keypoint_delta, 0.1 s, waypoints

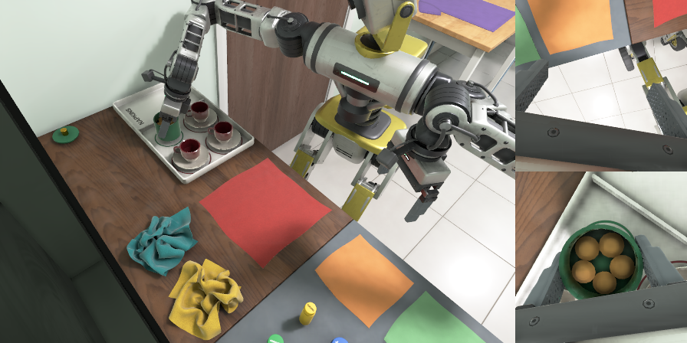R -239 693 760, -37 93 2, 5 0 100, 73. L 306 528 408, 0 100 0, -21 0 98, 110. Base. Camera 750, 4 76 65, 100 -5 0

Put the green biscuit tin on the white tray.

R500510499500500507500500498 L501500500499500500498500500 B500500500
